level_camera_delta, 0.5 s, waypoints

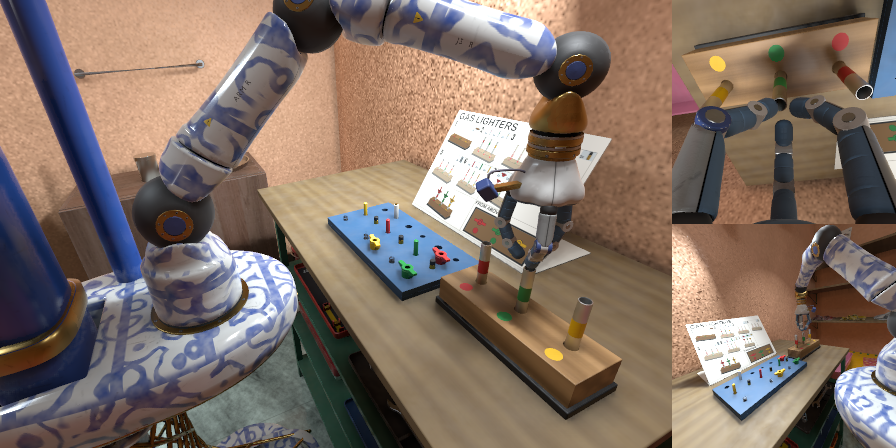R 268 293 446, 0 100 0, 28 0 96, 14, tips 0 -15 146, 13 7 146, -13 7 146. Base. Camera 456, -3 45 89, 100 6 0

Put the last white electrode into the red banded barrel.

R472486595500500500513t500493501i506503501m494504501 B500500500
